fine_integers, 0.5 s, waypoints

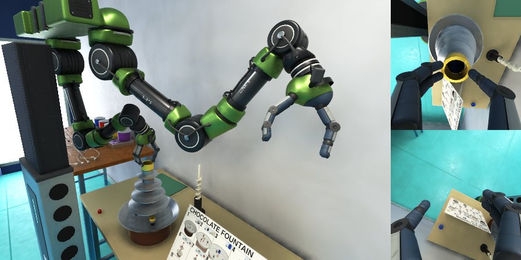R 138 -828 668, -52 -4 -85, -38 90 19, 97, tips 0 -58 146, 12 56 147, -12 56 147. L 232 -179 391, 0 0 -100, 99 -11 0, 45, tips 0 32 145, 12 -31 147, -12 -31 146. Base. Camera -315 -952 810, 72 63 -28, 66 -75 2
13803,-82766,66798,5788,-25314,-1045,9686,0,-5764,14571,1152,5642,14691,-1152,5621,14657,23237,-17905,39150,23385,20927,34,4535,0,3179,14535,1151,-3080,14664,-1152,-3051,14635,0,0,0

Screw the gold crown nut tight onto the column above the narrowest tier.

13809,-82652,66805,5784,-25312,-1038,9691,0,-5862,14561,1151,5695,14693,-1152,5714,14686,23217,-17755,39634,28868,12441,11,4361,0,3105,14572,1151,-3028,14656,-1151,-3005,14675,-25,-48,-2
